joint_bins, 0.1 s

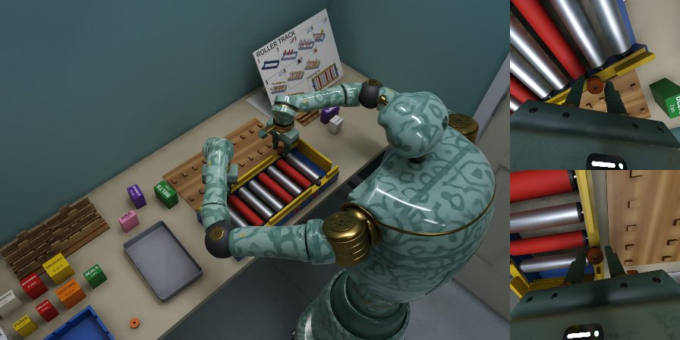R joints 84 12 -85 75 -138 108 114, 524 -31 929, 1 1 -100, 100 8 1, 37. L joints 72 40 -67 89 111 -118 -140, 525 245 929, -1 0 -100, 69 72 0, 37. Torso joints 338. Base. Camera -160 758 2134, 44 -43 -79, -68 -73 1

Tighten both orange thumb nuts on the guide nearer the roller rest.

132 128 122 128 135 123 90 85 131 129 123 128 129 132 167 93 128 128 128 128
